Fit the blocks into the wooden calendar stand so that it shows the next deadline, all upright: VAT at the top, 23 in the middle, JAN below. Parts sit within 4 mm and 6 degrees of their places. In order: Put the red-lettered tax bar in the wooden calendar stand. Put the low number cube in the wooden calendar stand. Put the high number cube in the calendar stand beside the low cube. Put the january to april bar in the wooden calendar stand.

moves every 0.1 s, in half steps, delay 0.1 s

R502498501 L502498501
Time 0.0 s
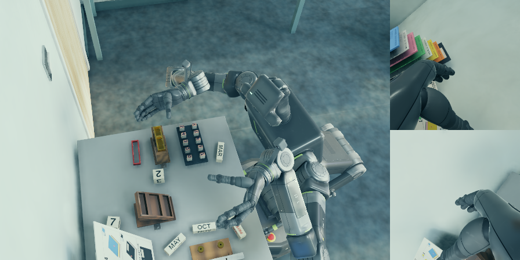C555 R471766451473488405406525524096t515488623i521606624m504606625r487607622l472604602e490821543 L518721356402489483483508598096t515512623i521394624m504394625r487393622l472396602e588776334

R504494501 L503494503
R503484503e503490503 L505486503e485502502
R505474503499500502500e511478507 L507474504499500502500e478500506
R505464503e518468511 L507464504e477492508
R505458503e522460512 L507456504e484484512
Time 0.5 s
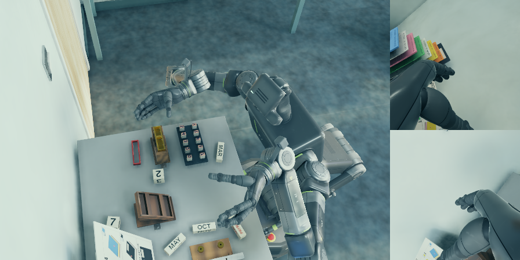C555 R472763451473487405406524523096t515488623i521606624m504606625r487607622l472604602e491817543 L519717356402489484483508598096t515512623i521394624m504394625r487393622l472396602e585775335

R505448503e524452511 L507448504e486476515
R504442501e523446508 L506444502e487470517
R502438501500500500500e519440505 L504438501499500502500e485466519
R502444501e519446507 L500442500e489468518
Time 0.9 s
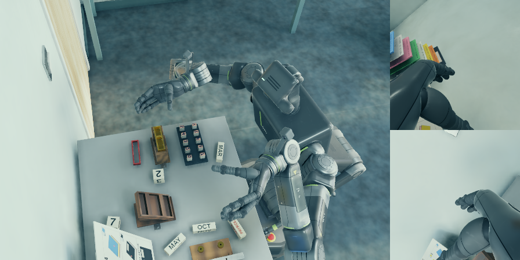C555 R472754452473487405406524523096t515488623i521606624m504606625r487607622l472604602e494809544 L520709357402489484483508598096t515512623i521394624m504394625r487393622l472396602e583771337

R502448501e519450507 L499448502e491468516
R502450501e521452508 L501450502e496466515
R502448501e521450508 L501450502e500464515
R501450502e519450507 L502448501e498464516
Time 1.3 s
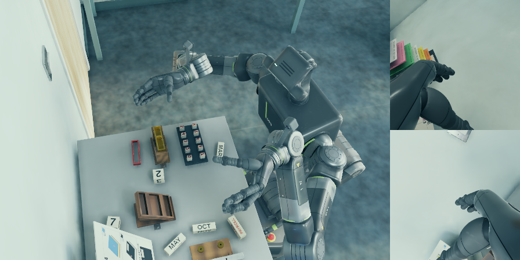C555 R472742452473487405406524523096t515488623i521606624m504606625r487607622l472604602e499796546 L520697357402488484483508598096t515512623i521394624m504394625r487393622l472396602e582762341

R502452501e517452507 L500452500e496466515
R500454500e517454507 L500454500e498468514
R500454500e517452505 L499454502e498466514
R502450501e515450504 L502450501e496464515
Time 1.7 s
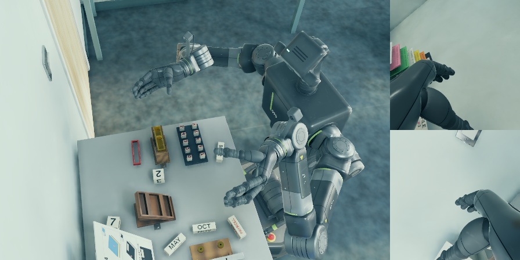C555 R472733452473487405406524523096t515488623i521606624m504606625r487607622l472604602e502786547 L520688356402488484483508598096t515512623i521394624m504394625r487393622l472396602e581755344

R502450501e514450504 L502448501e494464515
R500450500e514450504 L500450500e496464515
R499450502e512450503 L500450500e493462517
R499454502e510454503 L500454500501500498500e492466514
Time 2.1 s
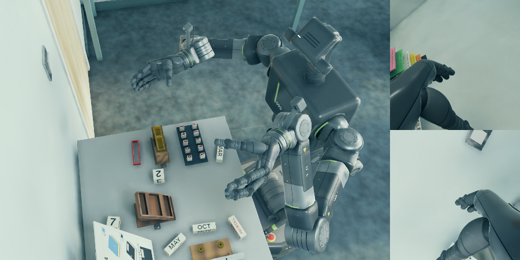C555 R472724451473487405406524523096t515488623i521606624m504606625r487607622l472604602e505776548 L520678356402488484483508598096t515512623i521394624m504394625r487393622l472396602e580748347

R502458501e510458503 L500458500e494470513
R502458501e510458501 L502458501e494470513
R502456501e510456501 L502454501e492468514
R502454501e508454500 L501454502e490468516
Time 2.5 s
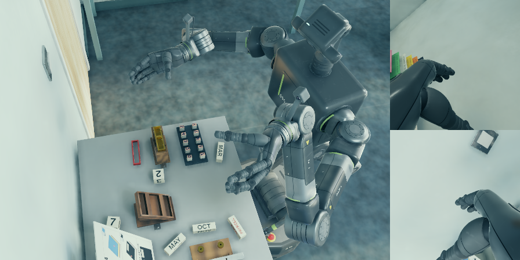C555 R472716451473487405406524523096t515488623i521606624m504606625r487607622l472604602e507768548 L519670356402489484483508598096t515512623i521394624m504394625r487393622l472396602e579742350

R502452501e506452500 L502452501e487468517
R500456500501500498500e506456500 L500456500e487470517
R500454500e506454500 L500454500e487468517
R502452501e506454500 L500452500e484468521
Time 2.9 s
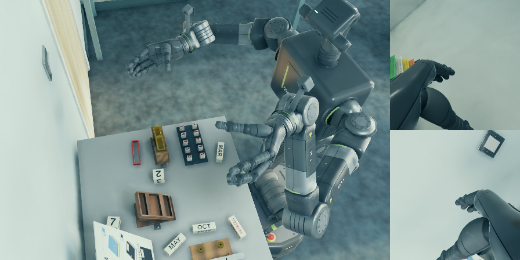C555 R471707451473488405406525524096t515488623i521606624m504606625r487607622l472604602e508759548 L519661356402489484483508598096t515512623i521394624m504394625r487393622l472396602e577736353

R502450501e504452499 L502452501e479468523
R502454501e504458499 L502456501e477474525
R502460501e506460502 L502460501e479478525
R502470501e507468504 L502468501e479484525
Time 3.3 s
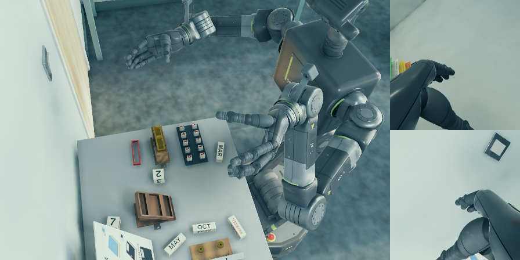C555 R471698451473488405406525523096t515488623i521606624m504606625r487607622l472604602e509750548 L519653356402489484483508598096t515512623i521394624m504394625r487393622l472396602e573731357

R502480501 L501480502e476496527
Le476504527
L502496501
hold
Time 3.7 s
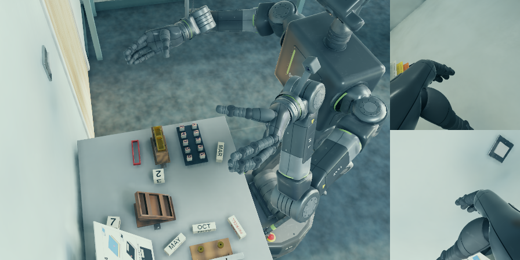C555 R471695451473488405406525524096t515488623i521606624m504606625r487607622l472604602e510748548 L518650356402489484483508598096t515512623i521394624m504394625r487393622l472396602e569731362

hold
R504496501
B502506497
B506516492
B511529486
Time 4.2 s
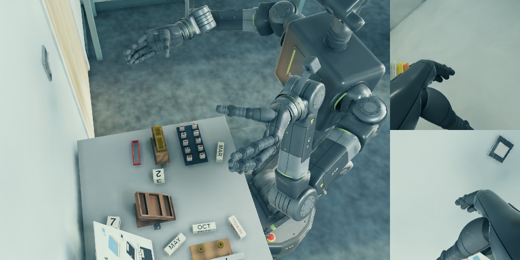C555 R471695452472487405406525524096t515488623i521606624m504606625r487607622l472604602e511748547 L518649356402489484483508598096t515512623i521394624m504394625r487393622l472396602e568731359

B516540481
B519550477
B522557474
B523560472
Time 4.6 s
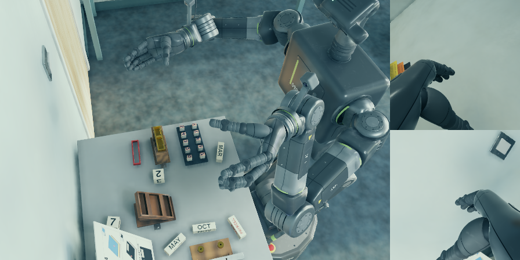C555 R471695440467488406408525529096t515488623i521606624m504606625r487607622l472604602e516748531 L512650341401489490489508599096t515512623i521394624m504394625r487393622l472396602e562731341

B524560472
B523558473
B521552475
B517544479
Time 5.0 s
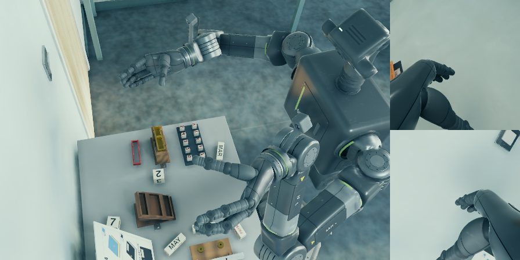C555 R469695426460488409410525536096t515488623i521606624m504606625r487607622l472604602e520748518 L504650325401489497496508600096t515512623i521394624m504394625r487393622l472396602e555731325

B513534484
B508522490
hold
hold
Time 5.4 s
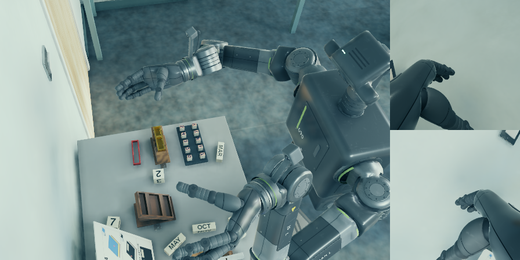C555 R468695416456488411412525540096t515488623i521606624m504606625r487607622l472604602e524748506 L497650313401489502501508600096t515512623i521394624m504394625r487393622l472396602e548730311

hold
hold
hold
hold
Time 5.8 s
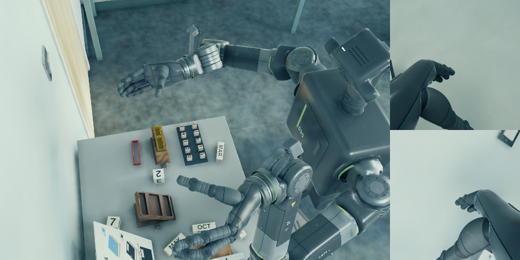C555 R468695418456487411412525540096t515488623i521606624m504606625r487607622l472604602e523748506 L498649316401489502501508600096t515512623i521394624m504394625r487393622l472396602e548731311

hold
hold
hold
hold
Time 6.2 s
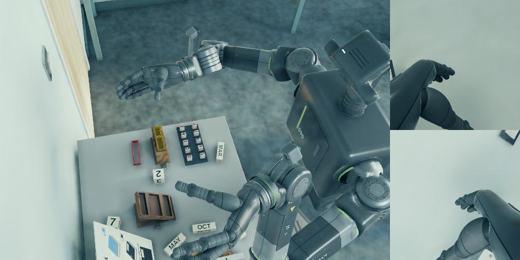C555 R468695417456488411412525540096t515488623i521606624m504606625r487607622l472604602e523748506 L497650314401489502501508600096t515512623i521394624m504394625r487393622l472396602e548731311

hold
hold
Ri499500500m500491500r500498500
Ri497500500m500470494r500475500l501490505
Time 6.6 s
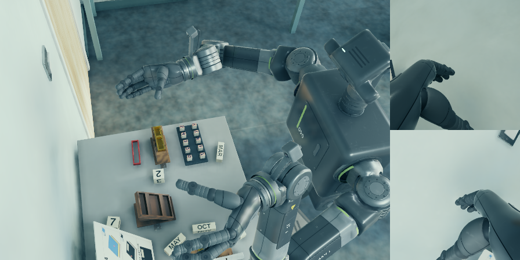C555 R468695417456488411412525540096t515488623i521606624m504604625r487606622l472604602e523748506 L497650315401489502501508600096t515512623i521394624m504394625r487393622l472396602e548731311

Ri495500500m501447474r501445484l504460505
Ri495500500m502449453r502441459l507438483
Rm502470457r502462446l506448457
Rr501487462l503476456
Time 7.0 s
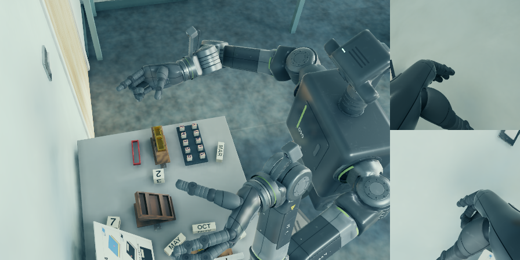C555 R468695417456488411412525540072t515488623i515605624m506545582r489541583l478542587e523748506 L497650315401489502501508600096t515512623i521394624m504394625r487393622l472396602e548731311

Rr501499484l500498473
Rr501500496l500500493
Rl501500498
Rr500500499l501500498
R505500497500498500500l501500498
R508506488501494498500l500500499
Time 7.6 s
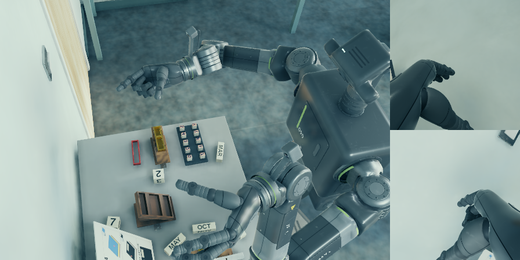C555 R468695417456488411412525540072t515488623i515605624m506543575r490540566l479539561e523748506 L497650315401489502501508600096t515512623i521394624m504394625r487393622l472396602e548731311

R513516476499488496500
R521526462498480491500
R530534452497472489500
R540538443493466486500e506528487
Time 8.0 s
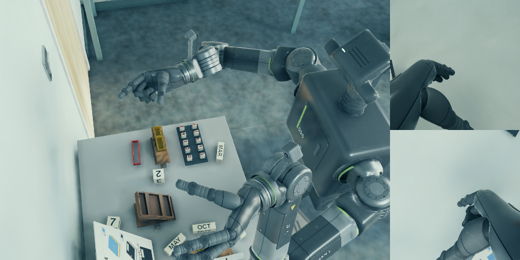C555 R471699412464489407409529531072t515488623i515605624m506543575r490540566l479538560e524750505 L497650315401489502501508600096t515512623i521394624m504394625r487393622l472396602e548731311

R551544435490460483500e507534481
R561546429487454480500e509540482
R571544428483450479500e513540483
R581538429476446475500e515544481
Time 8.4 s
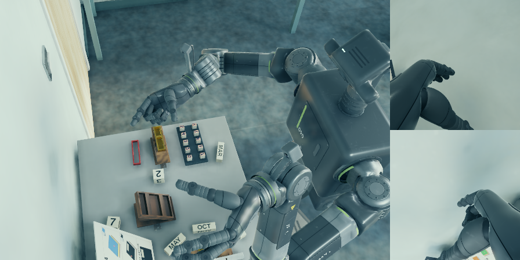C555 R481708399489484402409541504072t515488623i515605624m506543575r490540566l479539560e526757501 L497650314401489502501508600096t515512623i521394624m504394625r487393622l472396602e548731311

R590528435469446471500e520548480
R591518446461446467500e524552480
R590506458454448463500e529554477
R582494472447452459500
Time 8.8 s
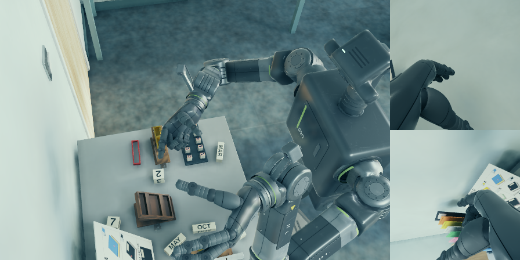C555 R499712387518462409425554462072t515488623i515605624m506543575r490540566l479539560e530767497 L497650314401489502501508600096t515512623i521394624m504394625r487393622l472396602e548731311

R568484487442458453500
R547478502438466446500e544558475
R522480516436472439500e550558474
R497490528433482432500e557558474
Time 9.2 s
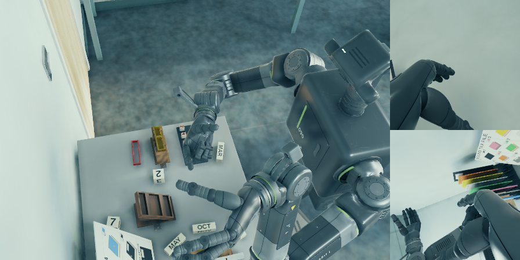C555 R511708386519424438458551425072t515488623i515605624m506543575r490540566l479539560e538779492 L497650314401489502501508600096t515512623i521394624m504394625r487393622l472396602e548731311

R470508535437492427500e561558473
R451530536441500418500e566558470
R436558537447504411500e572554470
R433588534455508407500e577550469
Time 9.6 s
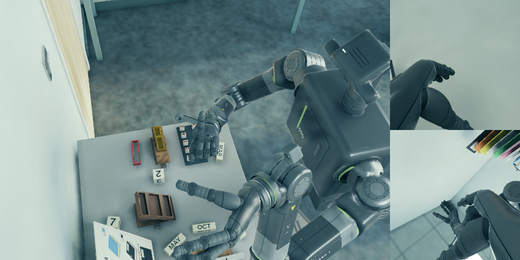C555 R502710394477406474483530406072t515488623i515605624m506543575r490540566l479539560e551789487 L497650314401489502501508600096t515512623i521394624m504394625r487393622l472396602e548731311

R433624525466512404500e578546471
R448650515475512400500e580540472
R470670502483508400500e580534474
R496682493492504400500e579528476
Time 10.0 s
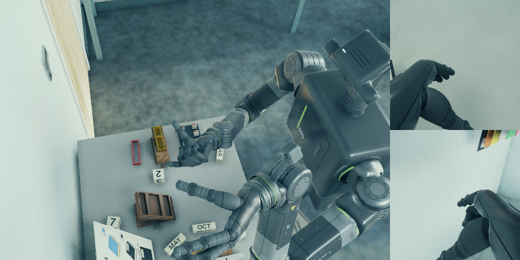C555 R488737399422437497491517402072t515488623i515605624m506543575r490540566l479539560e566797482 L497650314401489502501508600096t515512623i521394624m504394625r487393622l472396602e548731311

R523690483498500402500e579522478
R552682475501494405500e574518479
R577676469504488410500e574514479
R596658466506484415500e570510480
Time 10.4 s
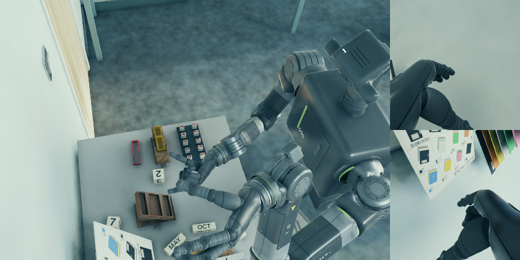C555 R493775395400496496503518402072t515488623i515605624m506543575r490540566l479539560e582801478 L497650314401489502501508600096t515512623i521394624m504394625r487393622l472396602e548731311

R611638466507480421500e565506480
R619612466505478429500e559502483
R620592470505476437500e554500486
R617572472503476445500e547498486
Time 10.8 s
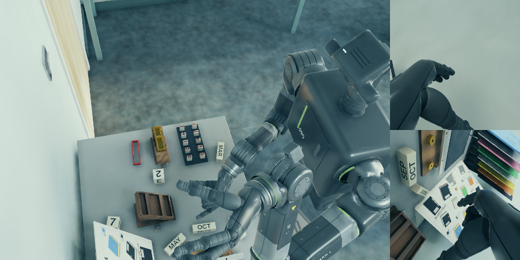C555 R511801388410541486522516404072t515488623i515605624m506543575r490540566l479539560e591802475 L498650314401489502501508600096t515512623i521394624m504394625r487393622l472396602e548731311

R608554477502476453500e541498486
R595538480501478459500e534498489
R580526487499480466500e528496489
R563516490499484475500e523496492
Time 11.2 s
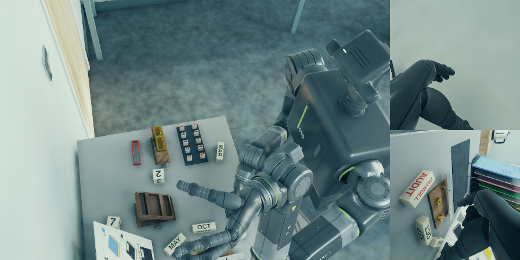C555 R534814383431568474541507409072t515488623i515605624m506543575r490540566l479539560e600801473 L498650314401489502501508600096t515512623i521394624m504394625r487393622l472396602e548731311

R545510494499488481500
R526504497
R511502499500498494500
hold
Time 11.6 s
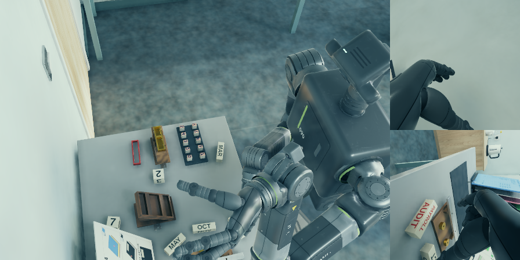C555 R545817381443576468549500413072t515488623i515605624m506543575r490540566l479539560e604801472 L498650314401489502501508600096t515512623i521394624m504394625r487393622l472396602e548731311

R499498502
hold
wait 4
R499498504
hold
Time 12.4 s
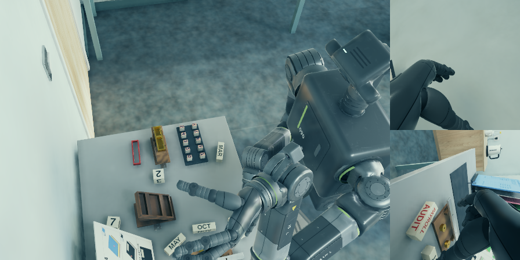C555 R545817381444577468549500413072t515488623i515605624m506543575r490540566l479539560e604801472 L498650314401489502501508600096t515512623i521394624m504394625r487393622l472396602e548731311

hold
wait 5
R515514504t500502501i500498501e503498519
R528532505499498502500e497496543
R522550504e477496554
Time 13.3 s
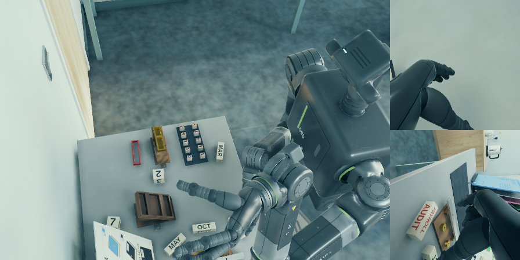C555 R546819381444577468549500413071t515488623i515605624m506543575r490540566l479539560e604801476 L498650314401489502501508600096t515512623i521394624m504394625r487393622l472396602e548731311

R502556499e452498547
R489550495e446500531
R487538494e460500516
R489524495e481500503
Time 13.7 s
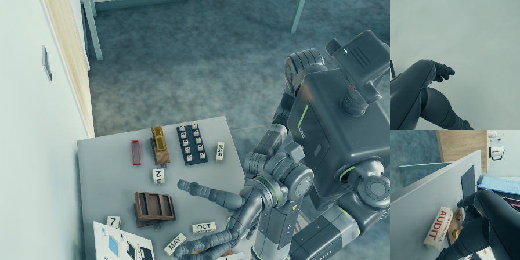C555 R547829380444576468550500413069t515490624i515603624m506543575r490540566l479539560e595801482 L498650314401489502501508600096t515512623i521394624m504394625r487393622l472396602e548731311

R493518496
hold
hold
hold
